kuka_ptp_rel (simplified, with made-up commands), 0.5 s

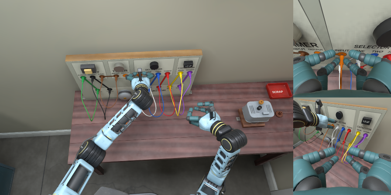R joints 19 24 30 135 64 -99 79, 468 -292 1139, 79 45 -42, 49 -87 0, 25, tips 19 -21 109, 19 21 110, -19 17 131, -19 -17 131. L joints 64 -16 -45 59 -9 -75 140, 688 -75 1072, 86 2 -51, 3 -100 0, 25, tips 19 20 109, 19 -21 109, -19 -12 133, -19 10 132. Torso joints 689. Base. Camera 86 -75 1996, 46 -3 -89, -6 -100 0

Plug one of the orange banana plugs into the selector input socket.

R: PTP_REL {A1 -0.03, A2 -0.01, A3 0.11, A4 0.13, A5 0.08, A6 -0.07, A7 0.04}
R: GRIP(25.1)
L: PTP_REL {A1 -0.08, A2 0.04, A3 -0.02, A4 0.26, A5 -0.05, A6 -0.15, A7 -0.01}
L: GRIP(25.2)
L: SET_middle({middle_x 0.0, middle_y -18.1, middle_z 3.9})
L: SET_ring({ring_x 0.0, ring_y 16.9, ring_z 2.5})
